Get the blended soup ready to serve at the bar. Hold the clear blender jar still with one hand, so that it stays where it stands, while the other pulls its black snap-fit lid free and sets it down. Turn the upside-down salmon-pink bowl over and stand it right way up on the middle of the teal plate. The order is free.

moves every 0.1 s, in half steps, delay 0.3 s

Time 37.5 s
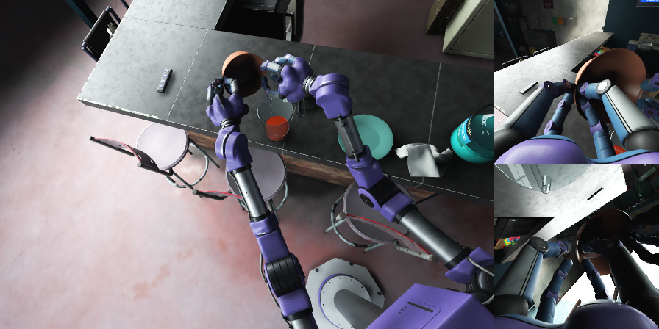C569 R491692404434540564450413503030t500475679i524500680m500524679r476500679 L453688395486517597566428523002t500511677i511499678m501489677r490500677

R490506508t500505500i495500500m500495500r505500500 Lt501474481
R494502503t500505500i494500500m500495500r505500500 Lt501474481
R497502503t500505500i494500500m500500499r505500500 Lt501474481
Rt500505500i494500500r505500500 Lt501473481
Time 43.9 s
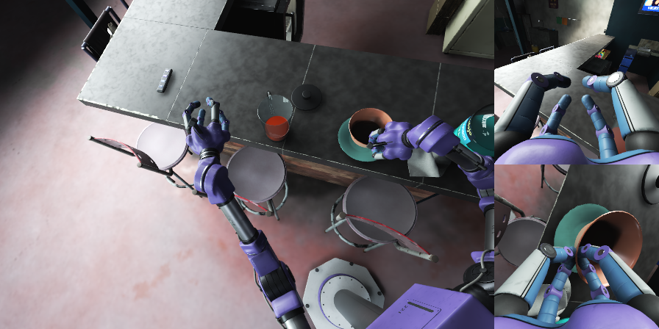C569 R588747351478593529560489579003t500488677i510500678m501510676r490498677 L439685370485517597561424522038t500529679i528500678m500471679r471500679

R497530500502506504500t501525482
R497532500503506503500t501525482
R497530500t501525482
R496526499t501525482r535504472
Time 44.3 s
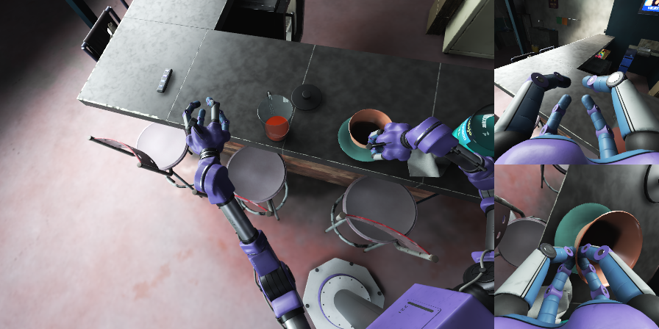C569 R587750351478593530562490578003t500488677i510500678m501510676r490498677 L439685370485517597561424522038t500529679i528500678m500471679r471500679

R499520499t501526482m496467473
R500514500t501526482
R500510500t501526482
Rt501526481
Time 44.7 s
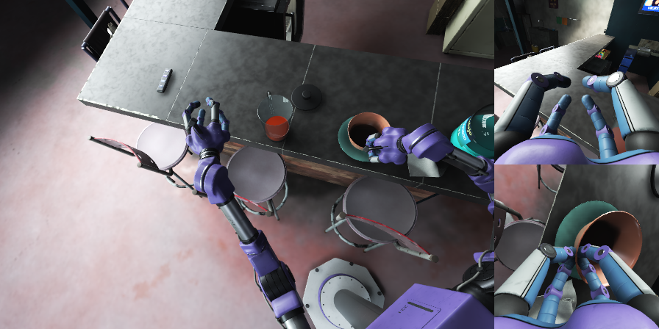C569 R587757351478592531564489576003t500488677i510500678m501510676r490498677 L439685370485517597561424522038t500529679i528500678m500471679r471500679

Rt502526482i461490467
Rt502526482
Rt502526482
Rt502526482
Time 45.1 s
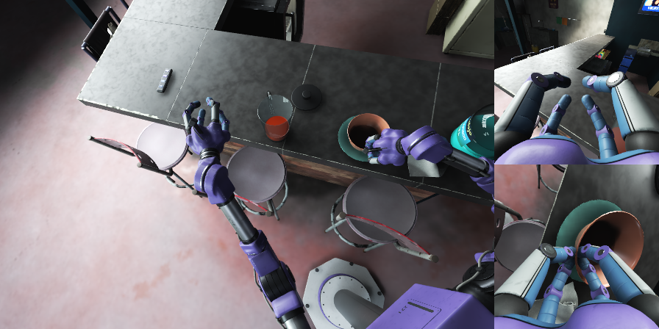C569 R587758351478592532564489576003t500488677i510500678m501510676r490498677 L439685370485517597561424522038t500529679i528500678m500471679r471500679

R500504500t501514491i478497485m497482488r519503487
Rt500500499i499500500m500499500r501500500
Rt500498500i502500500m500502500r498500500
Rt500496500i504499500m500504500r496500500
Rt500490500i513499499m499510500r488501500
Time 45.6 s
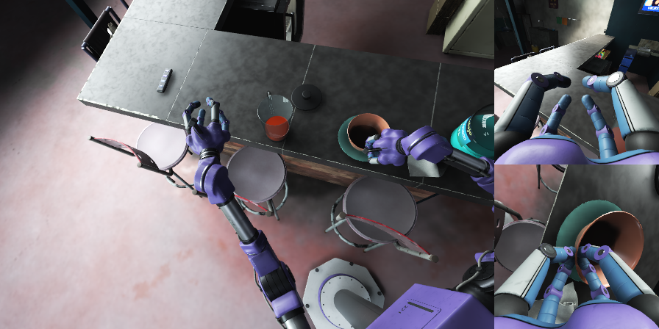C569 R587758351478592532564489576004t500487677i511500678m501511677r489498677 L439685370485516597561424522038t500529679i528500678m500471679r471500679

Rt500483501i519499500m499513501r482502501
Rt500488501i518500500m499512501r485502501
Rt500495501i508500501m499508501r492501501
Ri501500501m499504501
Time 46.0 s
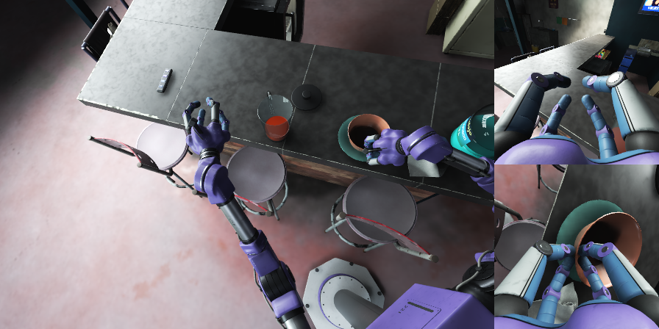C569 R587759351477592531564489576024t500476678i522500678m501520677r479499677 L439685370485517597561424522038t500529679i528500678m500471679r471500679

Ri498500501m500502501r500500501
R500496500
R501492499
R504484496m500501500
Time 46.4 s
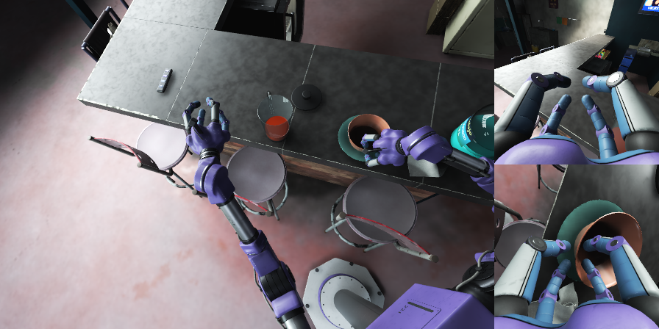C569 R587759351478592531564489576037t500471679i530500679m500528678r471500678 L439685370485517597561424522038t500529679i528500678m500471679r471500679

R508472491
R509456487
R510444482501498501500
R510430477503496500500
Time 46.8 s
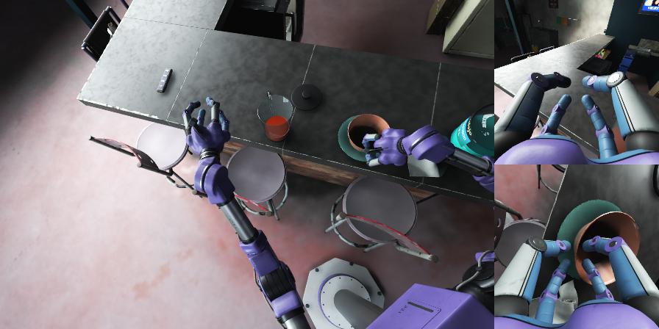C569 R588755350478592532564489576038t500471679i529500679m500529679r471500679 L439685370485517597561424522038t500529679i528500678m500471679r471500679

R511416473506490500500
R511410470507486498500
R515410465508486497500
R511424470508488497500
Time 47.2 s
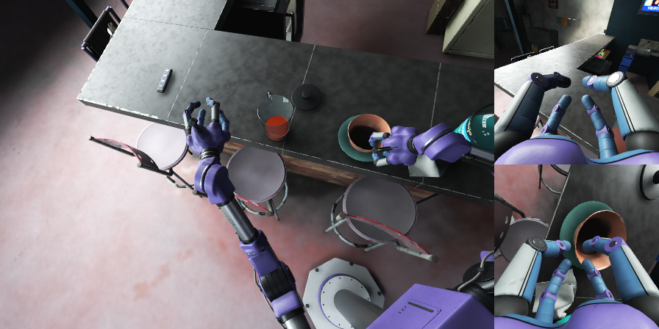C569 R590740346476591533561487578038t500471679i529500679m500529679r471500679 L439685370485517597561424522038t500529679i528500678m500471679r471500679

R510448480507492498500
R506470487504494498500
hold
hold
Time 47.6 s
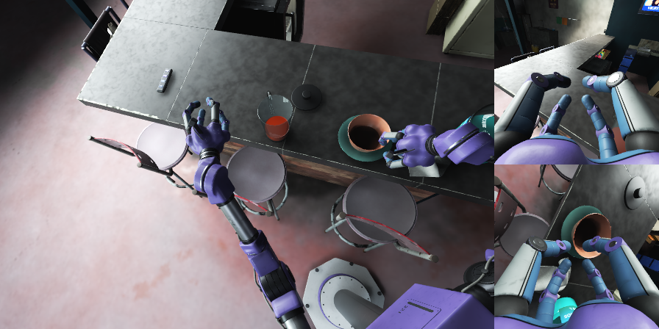C569 R593724339475590537554481582038t500471679i529500679m500529679r471500679 L439685370485517597561424522038t500529679i528500678m500471679r471500679

hold
hold
hold
hold
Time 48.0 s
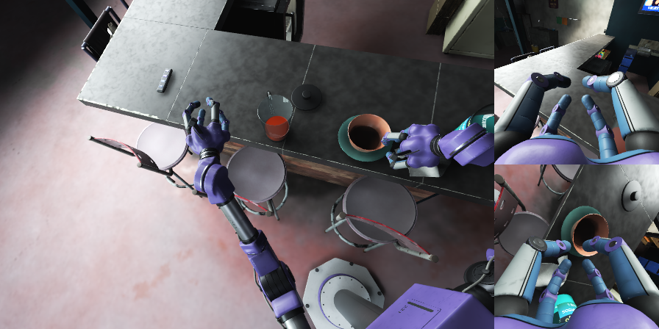C569 R593723339475589537553480583038t500471679i529500679m500529679r471500679 L439685370485517597561424522038t500529679i528500678m500471679r471500679

hold
hold
hold
hold
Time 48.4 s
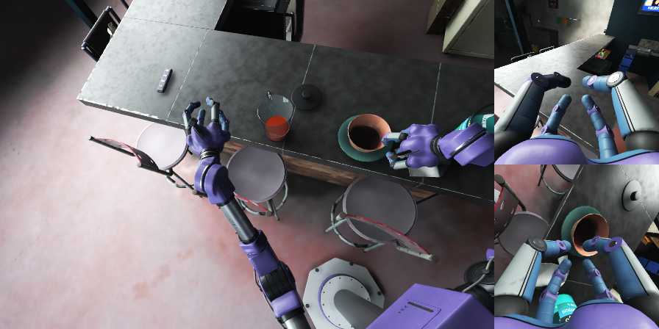C569 R593723339475589537553480583038t500471679i529500679m500529679r471500679 L439685370485517597561424522038t500529679i528500678m500471679r471500679

hold
hold
hold
hold
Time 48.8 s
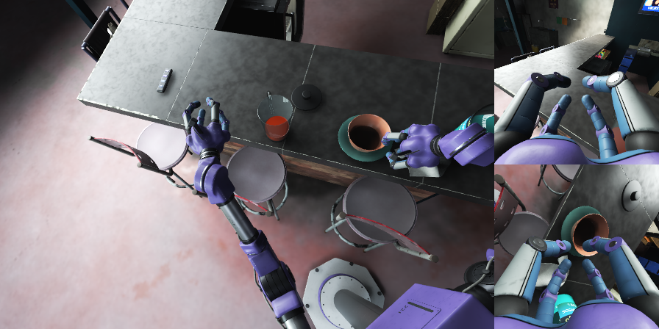C569 R593723339475589537553480583038t500471679i529500679m500529679r471500679 L439685370485517597561424522038t500529679i528500678m500471679r471500679

done
